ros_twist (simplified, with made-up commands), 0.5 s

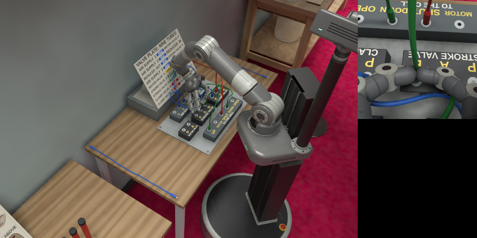R 218 -408 933, -51 49 -70, 70 71 -1, 0, tips 0 -14 159, 30 116 164, 0 8 161, -30 112 167. Base. Camera 664 963 2344, -14 -66 -74, -98 20 0

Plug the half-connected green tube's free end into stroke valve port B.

twist: {linear: {x: 0.004, y: -0.003, z: -0.001}, angular: {x: 0.00, y: 0.00, z: 0.00}}
gripper: {position: 0.000}
thumb: {thumb_x: 0.000, thumb_y: 0.003, thumb_z: -0.001}
index: {index_x: 0.000, index_y: -0.003, index_z: 0.000}
middle: {middle_x: 0.000, middle_y: -0.007, middle_z: -0.005}
ring: {ring_x: 0.000, ring_y: -0.004, ring_z: 0.002}
cmd_vel: {linear: {x: 0.000, y: 0.000}, angular: {z: 0.000}}
